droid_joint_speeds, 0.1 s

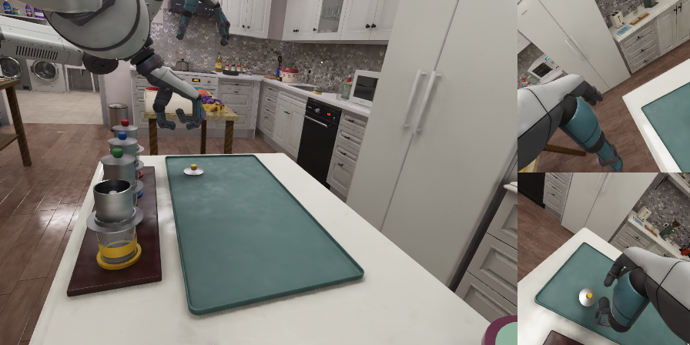R joints 131 36 -105 116 58 -76 89, 717 -32 137, 1 0 -100, 100 -4 1, 14, tips 24 34 133, 26 82 135, 8 55 93. L joints 106 31 -38 94 49 -109 36, 818 189 383, 0 0 -100, -100 0 0, 119, tips 22 14 152, 30 -130 154, 6 -130 154. Torso joints 430. Camera 607 -798 353, 39 83 -39, 92 -38 11

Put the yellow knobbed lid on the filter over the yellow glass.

[-0.23, -0.12, -0.13, -0.30, -0.21, 0.21, -0.02, 0.88, 0.000, 0.000, 0.000, 0.000, 0.000, 0.000, 0.000, 0.000, 0.000, 0.03, 0.00, 0.01, 0.01, 0.01, -0.02, 0.00, 0.00, 0.000, 0.000, 0.000, 0.000, 0.000, 0.000, 0.000, 0.000, 0.000, -0.010]
